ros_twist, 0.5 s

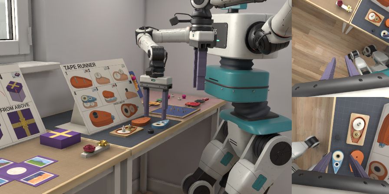R 358 -83 56, 0 0 -100, 69 -72 0, 72. L 339 299 247, 0 0 -100, -20 -98 0, 38. Base. Camera 800 1308 423, -27 -94 -19, -96 27 2

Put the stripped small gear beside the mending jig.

right_twist: {linear: {x: 0.190, y: 0.040, z: 0.016}, angular: {x: 0.00, y: 0.01, z: 0.00}}
right_gripper: {position: 0.026}
left_twist: {linear: {x: 0.000, y: 0.000, z: 0.000}, angular: {x: 0.00, y: 0.00, z: 0.00}}
left_gripper: {position: 0.038}
cmd_vel: {linear: {x: 0.000, y: 0.000}, angular: {z: 0.000}}
